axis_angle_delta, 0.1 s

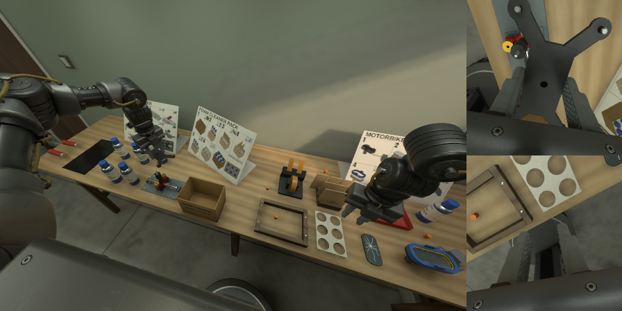R 419 -290 242, 0 0 -100, -34 -94 0, 31. L 543 485 215, 0 0 -100, 91 -42 0, 44. Base. Camera 129 20 725, 68 17 -71, 24 -97 0

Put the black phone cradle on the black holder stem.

right position: 0.0 0.0 0.0
left position: 0.0 0.0 -3.6; rotation: 0.00 0.00 1.00 16.6; gripper: 3.4
base: 0.0 0.0 0.0
